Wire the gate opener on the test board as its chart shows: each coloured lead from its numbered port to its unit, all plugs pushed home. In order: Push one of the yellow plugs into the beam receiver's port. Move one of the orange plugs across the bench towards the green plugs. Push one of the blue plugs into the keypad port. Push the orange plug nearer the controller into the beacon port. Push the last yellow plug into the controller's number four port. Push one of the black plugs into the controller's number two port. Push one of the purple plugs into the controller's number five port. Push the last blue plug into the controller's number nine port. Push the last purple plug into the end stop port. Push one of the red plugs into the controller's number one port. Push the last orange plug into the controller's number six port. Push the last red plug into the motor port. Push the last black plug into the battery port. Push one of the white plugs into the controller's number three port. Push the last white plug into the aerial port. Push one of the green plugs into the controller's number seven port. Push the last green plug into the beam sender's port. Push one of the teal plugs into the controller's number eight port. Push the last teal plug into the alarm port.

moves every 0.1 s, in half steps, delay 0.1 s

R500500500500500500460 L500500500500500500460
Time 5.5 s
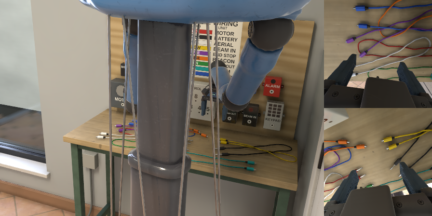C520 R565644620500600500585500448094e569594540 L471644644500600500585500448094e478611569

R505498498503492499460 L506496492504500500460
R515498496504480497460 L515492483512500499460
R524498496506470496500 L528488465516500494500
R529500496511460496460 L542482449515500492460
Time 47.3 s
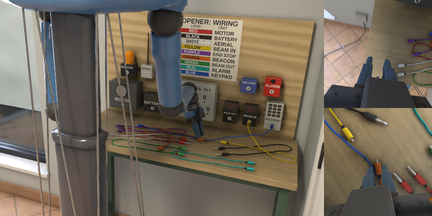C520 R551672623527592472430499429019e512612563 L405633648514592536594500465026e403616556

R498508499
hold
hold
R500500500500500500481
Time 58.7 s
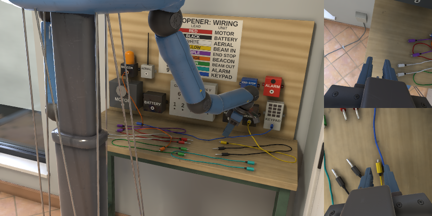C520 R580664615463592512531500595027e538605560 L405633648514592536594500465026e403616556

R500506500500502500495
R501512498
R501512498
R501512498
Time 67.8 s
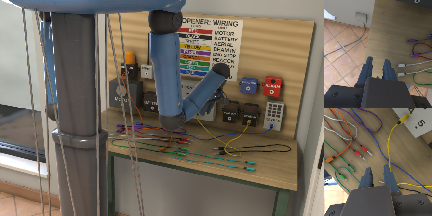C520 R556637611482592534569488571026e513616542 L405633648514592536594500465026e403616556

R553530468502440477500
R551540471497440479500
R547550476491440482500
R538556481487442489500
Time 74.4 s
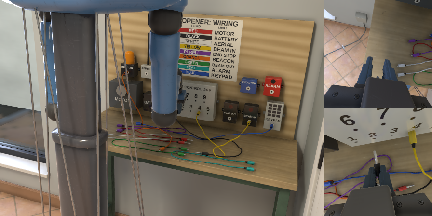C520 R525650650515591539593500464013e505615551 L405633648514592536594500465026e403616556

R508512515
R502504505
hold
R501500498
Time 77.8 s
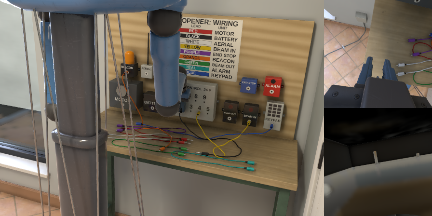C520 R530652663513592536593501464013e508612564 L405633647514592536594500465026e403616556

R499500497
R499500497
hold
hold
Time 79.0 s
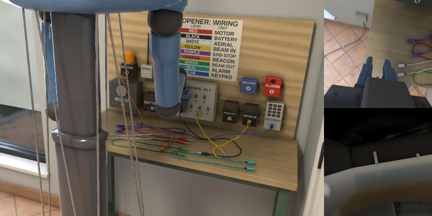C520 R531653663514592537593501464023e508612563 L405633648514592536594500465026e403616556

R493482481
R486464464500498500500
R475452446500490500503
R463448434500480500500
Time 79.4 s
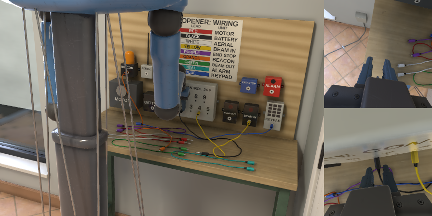C520 R527646656513592538594501467023e507614558 L405633648514592536594500465026e403616556

R445454425500460500500
R429464422498442499500
R415476433498434499500
R404486450497432501500
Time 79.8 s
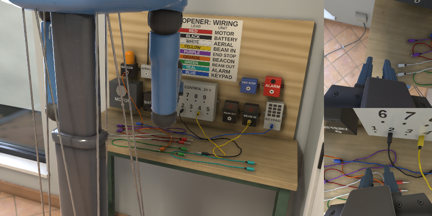C520 R513637640498592540600500505026e504616544 L405633648514592536594500465026e403616556

R399494469497430501500
R399498485499430502500
R399502494499430502500
R400504501500430500500
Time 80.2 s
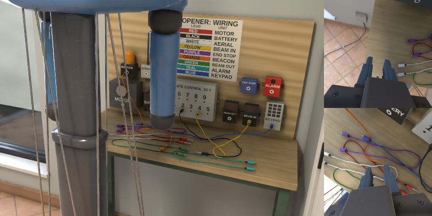C520 R491637636479592533584500554026e503616544 L405633648514592536594500465026e403616556

R401510508498430499500
R404516511497430501500
R406526515499432502500
R409536514500432500500
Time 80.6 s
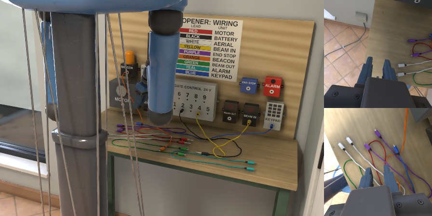C520 R470640638466592517546500589026e500615554 L405633648514592536594500465026e403616556

R417552516500434500500
R427566514499438502500
R449572509500446500500
R469570505502458501500
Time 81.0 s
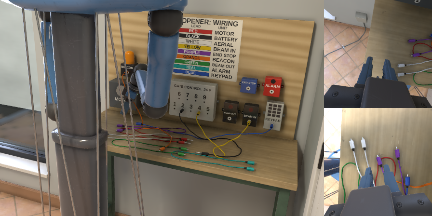C520 R454654641462592500502501600026e495611564 L405633648514592536594500465026e403616556

R483562503502476501500
R495548502500490500500
R500526500500496500500
R500508500
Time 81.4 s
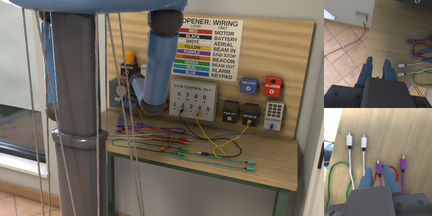C520 R452664641462592495489501599026e494610567 L405633648514592536594500465026e403616556

hold
hold
R501506498500502500492
R503510499502504501500
R503512499502504501500
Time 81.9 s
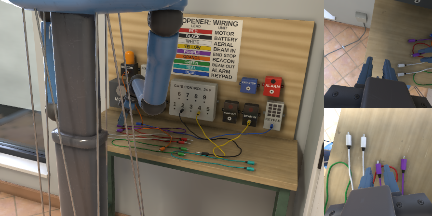C520 R452665641462592496490501600026e494611566 L405633648514592536594500465026e403616556

R502512501500504500500
R500520500500504500500
R500526500
R500528500502502501500
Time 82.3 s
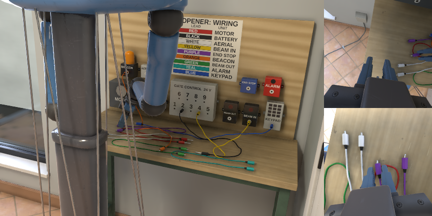C520 R452669641461592497493500600018e495611565 L405633648514592536594500465026e403616556

R500522500
R501516498
R500508500500500500500
hold
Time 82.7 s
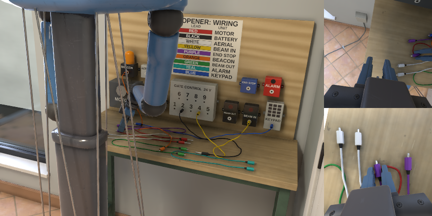C520 R452674641461592498494500600019e495611565 L405633648514592536594500465026e403616556

R500500500
R500500500500500500481
hold
hold
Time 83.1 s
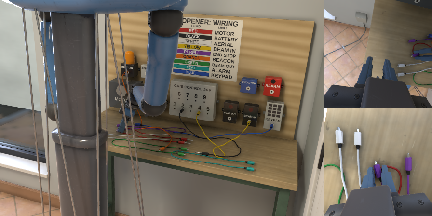C520 R452674641461592498494500600019e495611565 L405633648514592536594500465026e403616556

hold
hold
hold
R503476499500502500500
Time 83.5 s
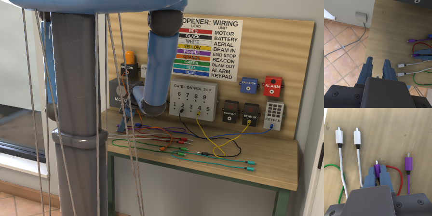C520 R452674641461592498494500600013e495611565 L405633648514592536594500465026e403616556

R507448499500506500500
R520430496499518502500
R535420492498530504500
R557418487500542504500
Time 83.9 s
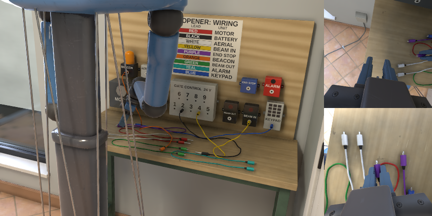C520 R456662641460592502504500600013e497613560 L405633648514592536594500465026e403616556

R578424484500550504500
R593438482500556504500
R602450482500560504500
R609462481502562505500
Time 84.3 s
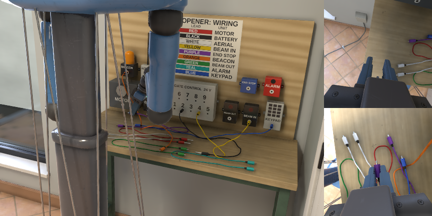C520 R473647637461590518542500591013e502616548 L405633648514592536594500465026e403616556

R613472481503564504500
R618480481503566504500
R620486482505568504500
R621492483505568503500
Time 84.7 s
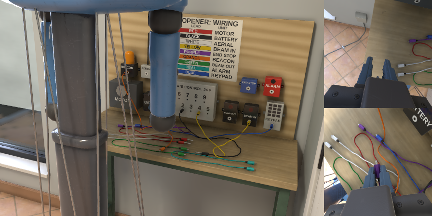C520 R498640633471588537580501561013e503617536 L405633648514592536594500465026e403616556

R621498483504568500500
R623502488504566500500
R626506492504564500500
R625508498504562500500
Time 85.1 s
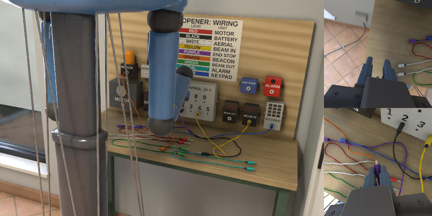C520 R525640630492586550599501515013e502617531 L405633648514592536594500465026e403616556

R623512508505558498500
R613520528505554498500
R596528544504546497500
R570538549502528496500
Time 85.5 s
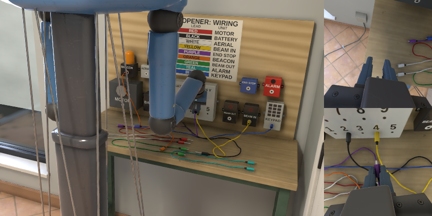C520 R550643633513584552596501474013e505617538 L405633648514592536594500465026e403616556

R543544549501514498500
R525538545
R515528538
R508514521
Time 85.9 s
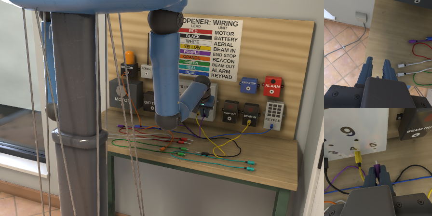C520 R559652643519584551593500464013e510616546 L405633648514592536594500465026e403616556

hold
hold
hold
hold
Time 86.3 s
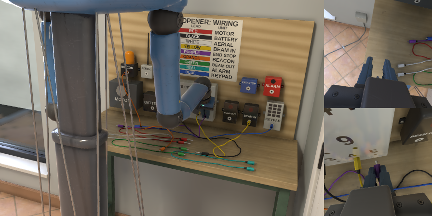C520 R560653645519584551593500464013e510616546 L405633648514592536594500465026e403616556

R502502505
R503502512
R504502515
R505500513
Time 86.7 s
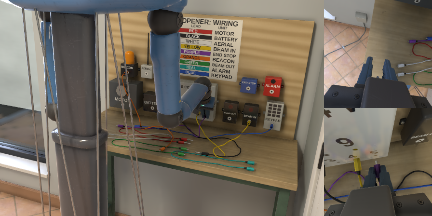C520 R560653647519584551593500464013e511616548 L405633648514592536594500465026e403616556

R504498511
R505498509
R504498511
R505500513
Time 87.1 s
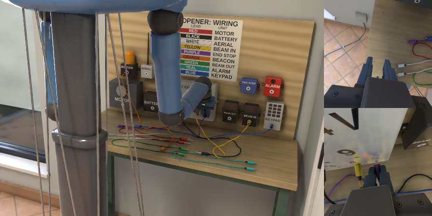C520 R561653649519584550593500464013e512615550 L405633648514592536594500465026e403616556

R504498515
R506498516
R507498519
R506498520
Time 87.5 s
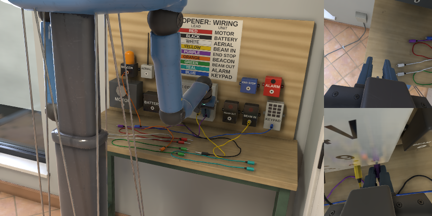C520 R562653650519585550593500464013e513615552 L405633647514592536594500465026e403616556

R506498520
hold
hold
R503498508
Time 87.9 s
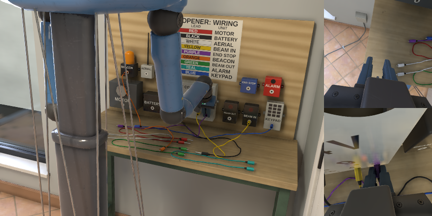C520 R562653651519585549593500464013e513614553 L405633647514592536594500465026e403616556

R501500503
R498500499
R497500496
hold
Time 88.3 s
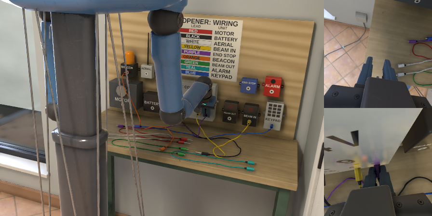C520 R562653651520584551593500464013e512615551 L405633648514592536594500465026e403616556

hold
R498500499
R499500502500500500511
hold
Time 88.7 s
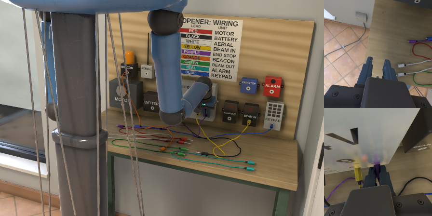C520 R562653651520584551593500464013e513615551 L405633648514592536594500465026e403616556

hold
hold
hold
R500498500
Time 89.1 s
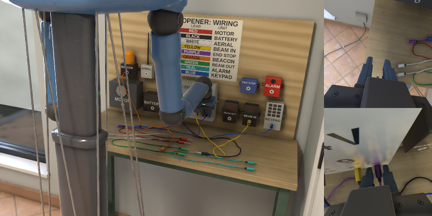C520 R562654651520584551593500464024e512615551 L405633648514592536594500465026e403616556

R499496497
R493482481
R485466462500498500500
R474454443500492500503
R463450434497484501500
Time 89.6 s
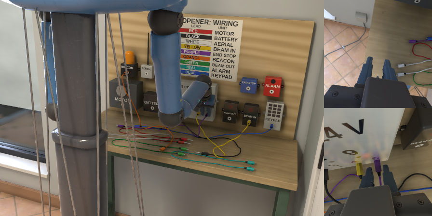C520 R559648645519584551594500465024e510616545 L405633648514592536594500465026e403616556

R441454429497470501500
R417462432495456502500
R398476453493446501500
R383486481493440501500
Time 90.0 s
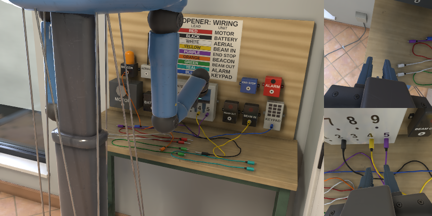C520 R545639630505585552600500490027e504617535 L405633648514592536594500465026e403616556

R377494507493436501500
R377498525494434499500
R381502536494434499500
R384506542494432499500
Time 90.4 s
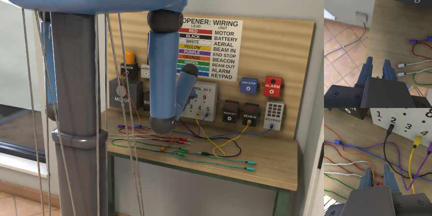C520 R518638633483588545593499537027e504617539 L405633648514592536594500465026e403616556

R389512547495432497500
R390518549495434497500
R393526551496436498500
R399534554497438496500
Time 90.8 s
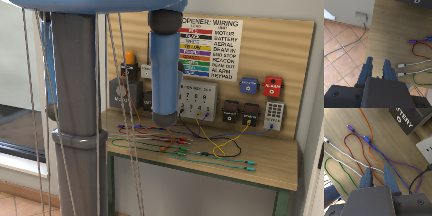C520 R495641643467590527564500577027e505615554 L405633648514592536594500465026e403616556

R411546551497444496500
R425558546499448497500
R445564536499458497500
R466564526499470497500
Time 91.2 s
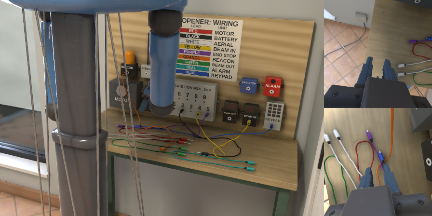C520 R477653653461592510528501596027e501610569 L405633648514592536594500465026e403616556

R482558518501482498500
R493546510503490499500
R498526504
hold
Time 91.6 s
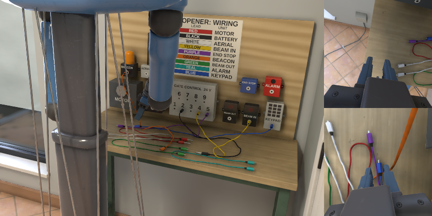C520 R473664656461592505515501599027e500608573 L405633648514592536594500465026e403616556

hold
hold
R502506501499502497492
R502510501498504495500
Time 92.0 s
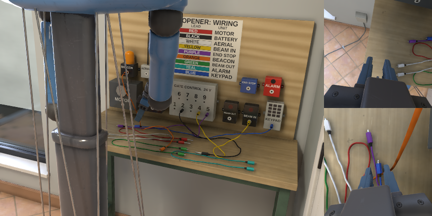C520 R473665657462592506516500599027e500608573 L405633648514592536594500465026e403616556

R501512503499504493500
R502512501499504493500
R502520501499504493500
R502528501
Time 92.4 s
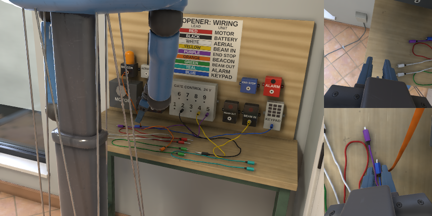C520 R474668657467594506519500598019e499607574 L405633648514592536594500465026e403616556

R500526500
R500520500
R500514500
R500508500501500498500
